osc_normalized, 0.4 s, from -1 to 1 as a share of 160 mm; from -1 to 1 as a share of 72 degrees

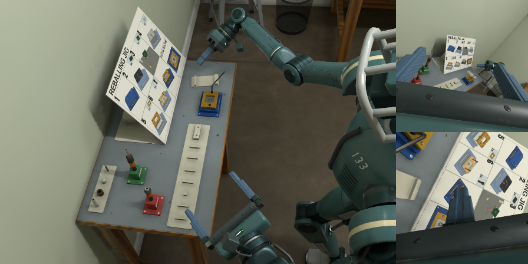R 584 -490 136, 63 60 -49, 11 55 83, 0. L 425 190 446, 66 -75 -7, -70 -65 30, 110. Base. Camera 325 569 1240, 16 -55 -82, -98 -16 -9

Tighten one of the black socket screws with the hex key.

[-0.029, 0.125, -0.050, 0.043, 0.031, 0.025, 0.99, 0.000, 0.000, 0.000, 0.000, 0.000, 0.000, -1.00, 0.000, 0.000, 0.000]
